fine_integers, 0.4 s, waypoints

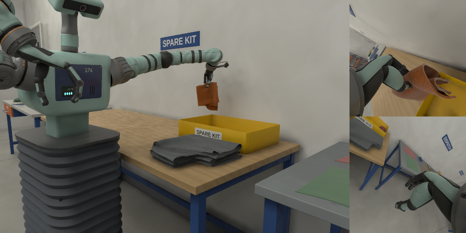R 466 -251 301, 6 7 -100, 64 76 9, 47, tips 13 10 105, 18 69 105, 4 69 105. L 144 816 283, -1 0 -100, 87 -49 0, 0, tips 0 -25 103, 17 -34 102, 4 -41 106. Base. Camera 999 -502 349, -64 75 -16, 76 65 0
46596,-25060,30124,10653,29205,1269,4675,1293,958,10490,1772,6885,10524,355,6902,10497,14393,81590,28269,-27055,-15930,97,0,47,-2544,10274,1705,-3382,10224,413,-4093,10556,0,0,0

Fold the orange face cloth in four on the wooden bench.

46424,-25127,30196,10639,29181,1294,4669,1302,945,10490,1769,6898,10525,359,6929,10532,14192,81508,28366,-27066,-15944,57,0,1672,-5964,8754,1437,-1829,9192,432,-2837,9841,8494,-1429,-360
